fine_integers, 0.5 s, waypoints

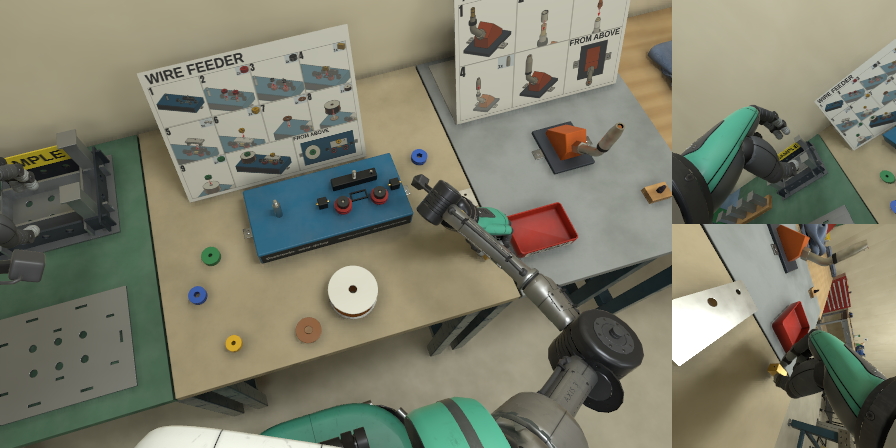R 393 -471 34, -42 -8 -90, 19 -98 0, 1, tips 15 35 124, 16 58 125, 6 44 70, -10 40 61, -21 39 55. L 488 219 443, 37 -3 -93, -92 8 -37, 43, tips 15 -18 124, 24 -76 126, 6 -76 126, -10 -40 66, -22 -39 60. Camera 111 -97 986, 41 -9 -91, -28 -96 -3
39319,-47094,3421,30118,2861,-6748,70,1528,3545,12388,1572,5824,12525,644,4405,6985,-965,3973,6134,-2056,3908,5536,48787,21940,44324,-19305,21045,-4046,4338,1532,-1752,12438,2375,-7573,12552,649,-7608,12562,-984,-4020,6623,-2154,-3863,5997

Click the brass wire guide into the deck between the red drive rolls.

42335,-43804,14421,28938,6991,-6474,31,1819,5894,11441,2061,3466,11478,648,4410,6560,-964,4026,5811,-2062,3932,5305,48762,21905,44359,-19308,21034,-4059,4349,1520,-1736,12438,2419,-7636,12550,647,-7613,12559,-990,-4023,6587,-2179,-3972,5868
